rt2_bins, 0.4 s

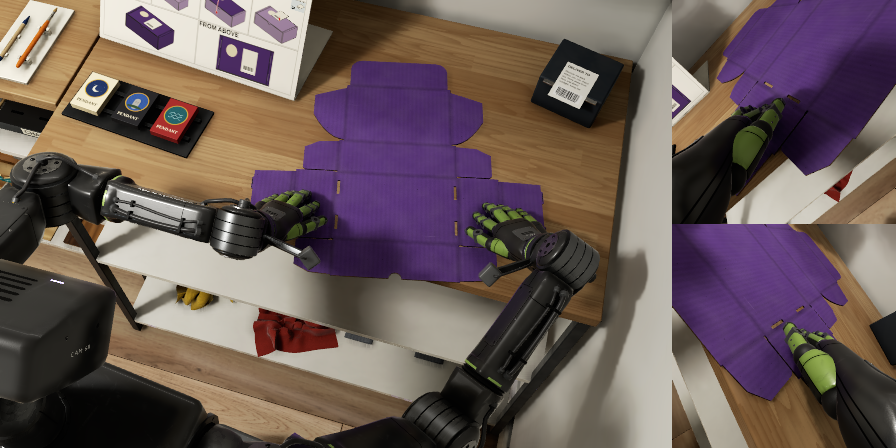R 556 -398 -6, -4 -4 -100, 80 60 -6, 30, tips 55 104 74, 26 142 99, 3 155 98, -18 145 97, -40 123 85. L 450 -54 -4, -8 -1 -100, -100 5 8, 30, tips 56 -104 74, 27 -142 99, 5 -155 97, -18 -145 97, -39 -120 89. Base. Camera -36 -328 1068, 46 17 -87, 37 -93 1

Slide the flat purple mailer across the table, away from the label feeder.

0 102 131 128 128 128 117 178 128 128 128 129 128 127 128 129 126 128 128 128 128 128 128 115 134 128 128 127 119 181 128 128 128 128 128 127 128 129 130 128 128 128 128 128 128 128 128 128
